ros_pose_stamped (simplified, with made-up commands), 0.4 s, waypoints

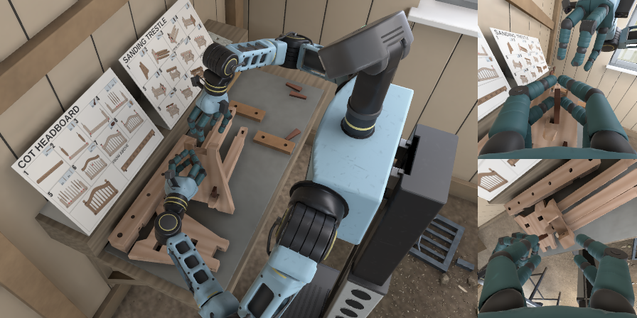R 438 -41 339, 11 23 -97, -38 -89 -26, 54, tips 18 -35 131, 19 35 131, -19 35 131, -19 -35 131. L 452 42 296, 25 -97 0, -95 -25 19, 0, tips 19 8 131, 19 -8 131, -19 -10 128, -19 10 128. Base. Camera 37 609 1201, 26 -55 -80, -91 -42 0
right_pose: {position: {x: 0.4379, y: -0.0405, z: 0.3387}, orientation: {x: -0.971, y: 0.202, z: -0.031, w: 0.126}}
right_gripper: {position: 0.0536}
right_thumb: {thumb_x: 0.0183, thumb_y: -0.0348, thumb_z: 0.1310}
right_index: {index_x: 0.0186, index_y: 0.0350, index_z: 0.1311}
right_middle: {middle_x: -0.0186, middle_y: 0.0349, middle_z: 0.1311}
right_ring: {ring_x: -0.0186, ring_y: -0.0349, ring_z: 0.1311}
left_pose: {position: {x: 0.4518, y: 0.0425, z: 0.2965}, orientation: {x: 0.598, y: -0.375, z: 0.516, w: 0.486}}
left_gripper: {position: 0.0002}
left_thumb: {thumb_x: 0.0188, thumb_y: 0.0080, thumb_z: 0.1311}
left_index: {index_x: 0.0186, index_y: -0.0084, index_z: 0.1312}
left_middle: {middle_x: -0.0186, middle_y: -0.0104, middle_z: 0.1280}
left_ring: {ring_x: -0.0186, ring_y: 0.0104, ring_z: 0.1283}
base: {forward: 0.0000, left: 0.0000, turn_left: 0.000}

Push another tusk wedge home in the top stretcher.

right_pose: {position: {x: 0.4574, y: -0.0678, z: 0.3396}, orientation: {x: -0.917, y: 0.381, z: 0.011, w: 0.115}}
right_gripper: {position: 0.0545}
right_thumb: {thumb_x: 0.0183, thumb_y: -0.0350, thumb_z: 0.1310}
right_index: {index_x: 0.0186, index_y: 0.0354, index_z: 0.1311}
right_middle: {middle_x: -0.0186, middle_y: 0.0352, middle_z: 0.1311}
right_ring: {ring_x: -0.0186, ring_y: -0.0343, ring_z: 0.1314}
left_pose: {position: {x: 0.4502, y: 0.0099, z: 0.2764}, orientation: {x: 0.555, y: -0.466, z: 0.526, w: 0.445}}
left_gripper: {position: 0.0003}
left_thumb: {thumb_x: 0.0188, thumb_y: 0.0078, thumb_z: 0.1311}
left_index: {index_x: 0.0186, index_y: -0.0081, index_z: 0.1315}
left_middle: {middle_x: -0.0186, middle_y: 0.0049, middle_z: 0.1203}
left_ring: {ring_x: -0.0186, ring_y: -0.0049, ring_z: 0.1205}
base: {forward: 0.0001, left: 0.0000, turn_left: 0.000}
